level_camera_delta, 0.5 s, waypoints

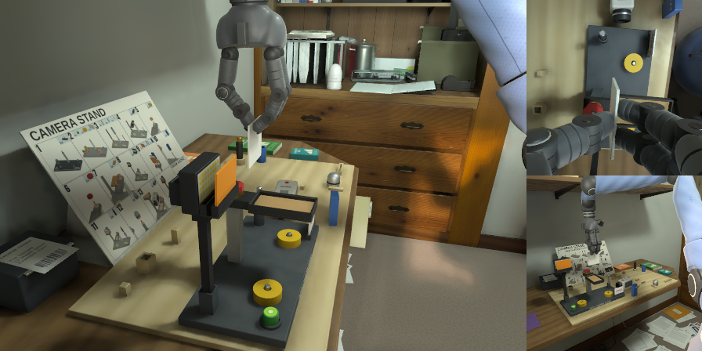R -13 163 638, 4 100 0, 97 -4 -26, 0, tips 0 -10 176, 15 10 177, -15 10 178. Base. Camera 461, 0 39 92, 100 0 0

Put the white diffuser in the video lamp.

R465474388499501500501t500514493i500489496m500488495 B500500500
